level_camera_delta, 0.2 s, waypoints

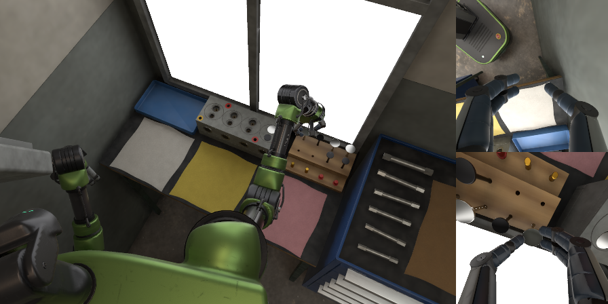R 207 1132 627, 0 100 0, -100 0 -2, 24, tips 0 -21 144, 12 20 147, -12 20 146. L -560 1084 462, 0 100 0, -69 0 72, 40, tips 0 29 146, 12 -28 147, -12 -28 147. Base. Camera 1247, -6 90 44, 100 7 0

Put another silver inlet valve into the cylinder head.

R499498500500500500485t500513496i500488496m500490497 L500500500500500500499t500500500i500500500m500500500 B500500500
